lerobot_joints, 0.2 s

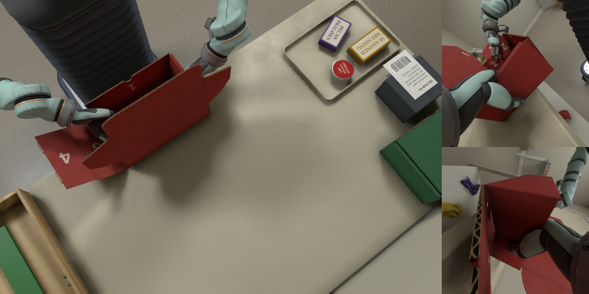R joints 12 28 -23 111 51 -48 -66, 488 -122 46, 83 -1 -55, 1 100 0, 0, tips 9 34 103, 14 44 105, 5 38 52. L joints 41 40 -41 88 106 -73 -40, 472 109 20, 9 -11 -99, 2 99 -11, 14, tips 13 -34 104, 18 -62 105, 3 -61 106. Torso joints 277. Base. Camera 863 -96 966, -23 17 -96, 59 81 1
{"right_j1.pos": 12.4, "right_j2.pos": 28.0, "right_j3.pos": -23.3, "right_j4.pos": 111.5, "right_j5.pos": 51.4, "right_j6.pos": -47.9, "right_j7.pos": -65.8, "right_grip.pos": 0, "right_thumb_x.pos": 9.3, "right_thumb_y.pos": 33.7, "right_thumb_z.pos": 103.4, "right_index_x.pos": 13.9, "right_index_y.pos": 43.5, "right_index_z.pos": 105.2, "right_middle_x.pos": 5.5, "right_middle_y.pos": 37.9, "right_middle_z.pos": 52.4, "left_j1.pos": 41.4, "left_j2.pos": 39.7, "left_j3.pos": -41.4, "left_j4.pos": 87.6, "left_j5.pos": 106.2, "left_j6.pos": -72.7, "left_j7.pos": -39.8, "left_grip.pos": 18, "left_thumb_x.pos": 12.9, "left_thumb_y.pos": -34.3, "left_thumb_z.pos": 103.8, "left_index_x.pos": 17.7, "left_index_y.pos": -61.5, "left_index_z.pos": 105.2, "left_middle_x.pos": 3.4, "left_middle_y.pos": -61.0, "left_middle_z.pos": 105.6, "t1.pos": 277.0, "forward.pos": 0.0, "left.pos": 0.0, "turn_left.pos": 0.0}

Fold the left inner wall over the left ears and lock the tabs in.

{"right_j1.pos": 12.6, "right_j2.pos": 28.1, "right_j3.pos": -23.4, "right_j4.pos": 111.4, "right_j5.pos": 51.6, "right_j6.pos": -48.1, "right_j7.pos": -65.8, "right_grip.pos": 0, "right_thumb_x.pos": 11.4, "right_thumb_y.pos": 55.6, "right_thumb_z.pos": 92.8, "right_index_x.pos": 18.1, "right_index_y.pos": 20.6, "right_index_z.pos": 92.9, "right_middle_x.pos": 5.5, "right_middle_y.pos": 37.9, "right_middle_z.pos": 52.4, "left_j1.pos": 41.9, "left_j2.pos": 38.9, "left_j3.pos": -43.5, "left_j4.pos": 87.1, "left_j5.pos": 102.1, "left_j6.pos": -72.5, "left_j7.pos": -37.5, "left_grip.pos": 1, "left_thumb_x.pos": 14.9, "left_thumb_y.pos": -50.8, "left_thumb_z.pos": 96.3, "left_index_x.pos": 17.2, "left_index_y.pos": -49.6, "left_index_z.pos": 102.2, "left_middle_x.pos": 3.5, "left_middle_y.pos": -53.5, "left_middle_z.pos": 103.1, "t1.pos": 276.1, "forward.pos": 0.0, "left.pos": -0.1, "turn_left.pos": 0.0}
